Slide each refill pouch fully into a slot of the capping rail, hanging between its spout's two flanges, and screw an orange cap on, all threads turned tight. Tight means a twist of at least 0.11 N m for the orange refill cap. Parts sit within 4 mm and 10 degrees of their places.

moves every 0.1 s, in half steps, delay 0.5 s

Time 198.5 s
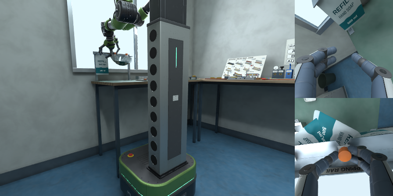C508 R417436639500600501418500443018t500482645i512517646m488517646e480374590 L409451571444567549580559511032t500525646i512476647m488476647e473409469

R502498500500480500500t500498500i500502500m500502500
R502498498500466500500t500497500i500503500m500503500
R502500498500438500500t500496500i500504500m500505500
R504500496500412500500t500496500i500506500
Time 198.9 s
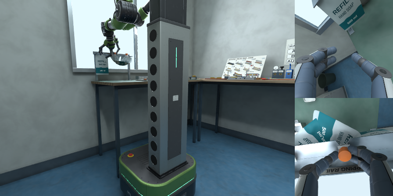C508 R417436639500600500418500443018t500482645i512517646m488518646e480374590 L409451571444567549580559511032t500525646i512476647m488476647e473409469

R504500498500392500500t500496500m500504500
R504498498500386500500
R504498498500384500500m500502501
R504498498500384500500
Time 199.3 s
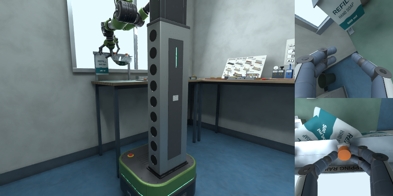C508 R417435639500600500427500432024t500479645i512520647m488520646e482377588 L409451571444567549580559511032t500525646i512476647m488476647e473409469

R504500498500384502500
R504498500500388502500
R504498500502400502500
R502498500502418502500
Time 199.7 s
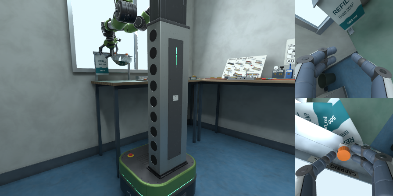C508 R417436639500600499480499402033t500474645i512525647m488524646e492388583 L409451571444567549580559511032t500525646i512476647m488476647e473409469

R502498500502448502500
hold
hold
hold
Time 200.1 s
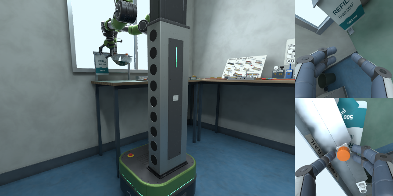C508 R417436639500600499546499411034t500474645i512525647m488525647e500395582 L409451571444567549580559511032t500525646i512476647m488476647e473409469

hold
R504498500500504500500t500505500i500495500m500494500
R502500500500508500500
R502500500500510500500i500495500m500494500
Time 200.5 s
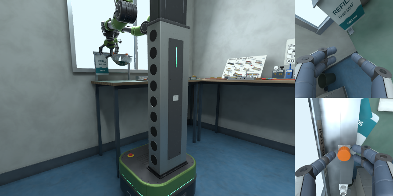C508 R417435639500600500570501429034t500474645i512525647m488525647e503396583 L409451571444567549580559511032t500525646i512476647m488476647e473409469

R502498498500512500500t500505500i500495500m500494500
R502498498500532500500t500505500i500495500
R502498498500556500500t500503499i500498499m500497499
R502498498500582500500t500508497i500494498m500493497
R502498498500598500500t500514494i500490496m500488495
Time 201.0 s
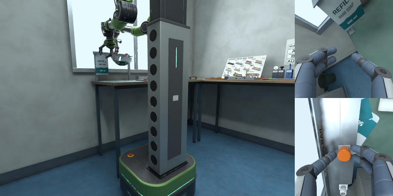C508 R417436639500600500568501427026t500478645i512521647m488521647e502396583 L409451571444567549580559511032t500525646i512476647m488476647e473409469

R502498500500606500500t500515494i500489496m500487495
R502498500500608500500i500488496
R500498500500608500500i500488496m500487496
R500496500500608498500
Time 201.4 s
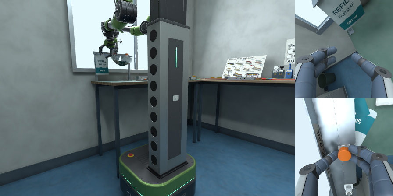C508 R417436639500600500551500414020t500481645i512518646m488518647e500394582 L409451571444567549580559511032t500525646i512476647m488476647e473409469

R500496502500610498500
R498496502502606500500
R496496504502592500500t500515494i500491497m500484494
R498496502502572500500
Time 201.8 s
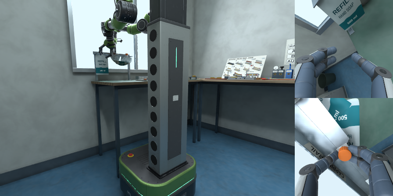C508 R417436639500600499492499400017t500483644i512517646m488516646e492388583 L409451571444567549580559511032t500525646i512476647m488476647e473409469

R498496504500544500500
hold
hold
Rm500488495
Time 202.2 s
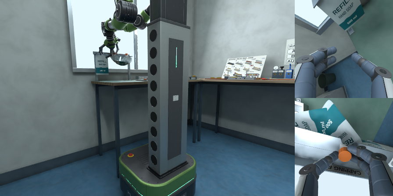C508 R417436639500600500435500424017t500482644i512515646m488517647e483377588 L410450571444567549580559511032t500525646i512476647m488476647e473409469

hold
hold
hold
R500496500500512502500
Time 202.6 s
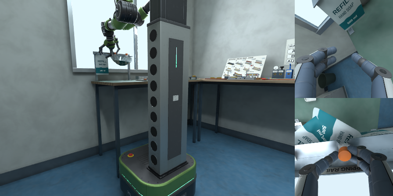C508 R417436639501600500418501443017t500482644i512516646m488516646e479372590 L409451571444567549580559511032t500525646i512476647m488476647e473409469

R500496500500522502500
R500496502500522502500
hold
hold
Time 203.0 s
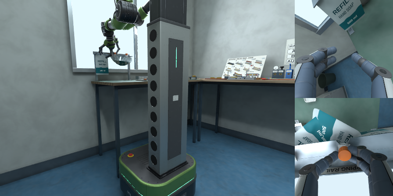C508 R417436639501600500418501443017t500482644i512516646m488516646e479372590 L409451571444567549580559511032t500525646i512476647m488476647e473409469

hold
Rt500514495i500489496
Rt500507498i500495498m500494498
Rt500499500i500501500m500501500
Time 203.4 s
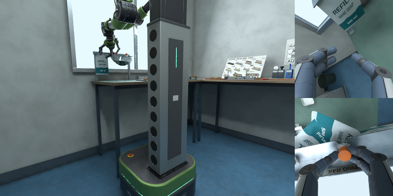C508 R417436639500600500413500451017t500482644i512517646m488516646e478370591 L409451571444567549580559511032t500525646i512476647m488476647e473409469

Rt500499500i500502500m500502500
R500498500t500498500i500503500m500503500
Rt500497500i500503500m500504500
Rt500494500i500506500m500508500
Rt500493500
Rt500497500
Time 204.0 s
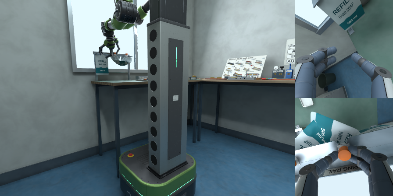C508 R417436639500600500412500452020t500480645i512518646m488517646e478370591 L409451571444567549580559511032t500525646i512476647m488476647e473409469

Rt500499500
hold
R504494500
R504488500
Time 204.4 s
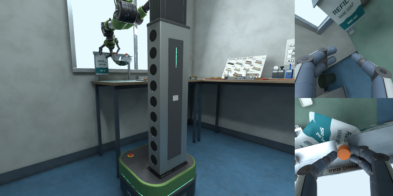C508 R417436639500600500412500452029t500476645i512523646m488522646e478370591 L409451571444567549580559511032t500525646i512476647m488476647e473409469

R504476498
R502464498
R504458498498494500500
R504456498496486502500
R508464498492476506500
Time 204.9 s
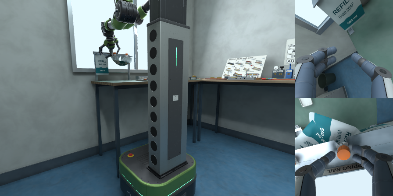C508 R417435639500600500412500452035t500473645i512525647m488525646e478370591 L409451571444567549580559511032t500525646i512476647m488476647e473409469

R512472495490468507500
R521482491488462507500
R527490486488458507500
R535500482488456505500
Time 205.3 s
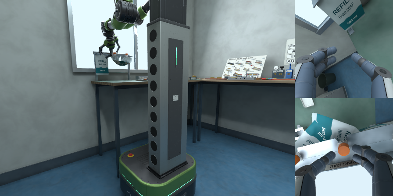C508 R417430639500600500413500451035t500473645i512525647m488525646e479371591 L409451571444567549580559511032t500525646i512476647m488476647e473409469

R543508476488454505500
R552518473490454503500
R558526469492454506500
R562534466494454504500
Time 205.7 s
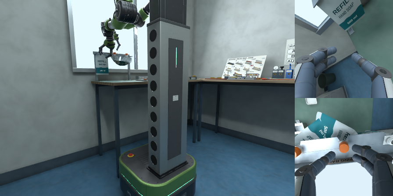C508 R418425638497600493424493435035t500473645i512525647m488525646e484378590 L409451571444567549580559511032t500525646i512476647m488476647e473409469

R566542464496454504500
R570550462496454504500
R575556458498454504500
R579560456498454504500
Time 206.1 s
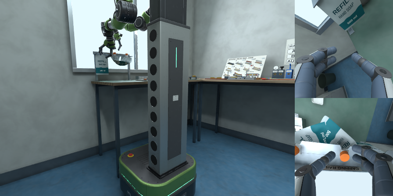C508 R425427634497599485445486418035t500473645i512525647m488525646e493388586 L409451571444567549580559511032t500525646i512476647m488476647e473409469

R581562455500454504500
R583564455502454504500
R583566453502454504500
R587568451504454504500
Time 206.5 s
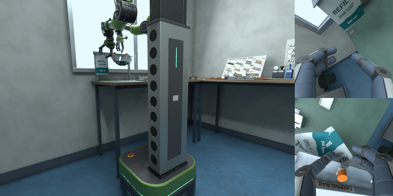C508 R437435628499598482469482406035t500473645i512525647m488525646e507399579 L409451571444567549580559511032t500525646i512476647m488476647e473409469

R589568449504454502500
R591570447504454502500
R593570447504454502500
R595572445506454504500
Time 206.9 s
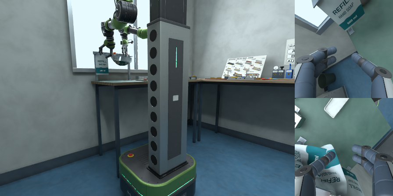C508 R450445621502598482497482402035t500473645i512525647m488525646e524408570 L409451571444567549580559511032t500525646i512476647m488476647e473409469

R597572443506454504500
R597574443508456506500
R595576443508456506500
R587578447510458507500
